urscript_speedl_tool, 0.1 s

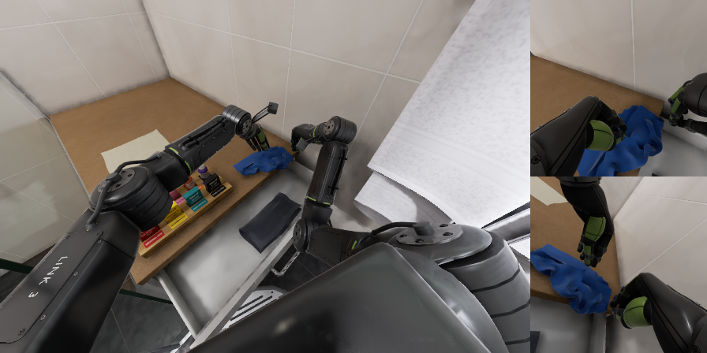R 120 450 514, -7 98 21, -48 -21 85, 0, tips 14 43 123, 22 51 126, 3 50 125, -13 51 122, -28 53 110. L 3 446 521, 42 91 -2, 15 -9 -98, 0, tips 14 -43 123, 22 -52 126, 3 -51 125, -13 -51 122, -28 -53 110. Base. Head -25 50. Camera 1351, 0 77 64, 100 0 0

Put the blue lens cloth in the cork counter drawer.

speedl(in_tool([0.007, 0.001, -0.003, 0.00, 0.00, 0.00]), a=5) # right
rq_move(255) # right
set_thumb([0.007, 0.017, 0.000]) # right
set_index([0.000, 0.000, 0.000]) # right
set_middle([0.000, 0.000, 0.000]) # right
set_ring([0.000, 0.000, 0.000]) # right
set_little([0.000, 0.000, 0.000]) # right
speedl(in_tool([-0.006, 0.002, -0.005, 0.00, 0.00, 0.00]), a=5) # left
rq_move(255) # left
set_thumb([0.000, 0.000, 0.000]) # left
set_index([0.000, 0.000, 0.000]) # left
set_middle([0.000, 0.000, 0.000]) # left
set_ring([0.000, 0.000, 0.000]) # left
set_little([0.000, 0.000, 0.000]) # left
set_base([0.004, 0.026, -0.07])
set_head([0.00, 0.00])
